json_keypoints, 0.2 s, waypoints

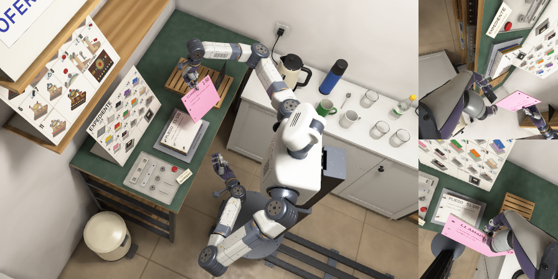R 501 -352 290, -53 37 -76, 68 -35 -64, 0, tips 14 40 124, 24 52 125, 6 53 125, -11 43 56, -22 42 51. L 335 -79 163, 43 -83 37, -29 26 92, 39, tips 15 -20 125, 24 -74 126, 7 -73 125, -10 -40 66, -22 -39 59. Camera 398 645 1703, -1 -46 -89, -98 -17 10
{"right": {"points": [564.6, -397.1, 381.1, 494.2, -348.8, 296.1, 507.9, -355.8, 283.3], "thumb": [14.2, 39.5, 123.7], "index": [24.2, 52.4, 125.3], "middle": [5.8, 53.3, 124.7], "ring": [-10.5, 43.1, 55.6], "little": [-21.9, 41.6, 50.6]}, "left": {"points": [283.4, 20.3, 119.0, 326.1, -71.5, 189.8, 343.1, -86.5, 135.8], "thumb": [15.1, -19.9, 124.5], "index": [23.5, -73.6, 125.7], "middle": [6.7, -73.4, 125.4], "ring": [-9.8, -40.3, 65.7], "little": [-21.6, -38.8, 59.4]}}

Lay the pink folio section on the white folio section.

{"right": {"points": [551.0, -348.9, 347.1, 472.4, -288.6, 278.6, 483.6, -295.2, 263.0], "thumb": [21.8, 79.9, 99.0], "index": [17.9, 31.3, 114.4], "middle": [4.1, 33.7, 112.4], "ring": [-10.8, 43.5, 55.4], "little": [-21.5, 41.6, 50.6]}, "left": {"points": [284.2, 18.7, 120.3, 326.9, -73.1, 191.0, 343.9, -88.1, 137.0], "thumb": [14.9, -19.3, 124.6], "index": [23.5, -73.4, 125.7], "middle": [6.8, -74.0, 126.0], "ring": [-9.9, -40.1, 66.2], "little": [-21.4, -38.8, 59.5]}}
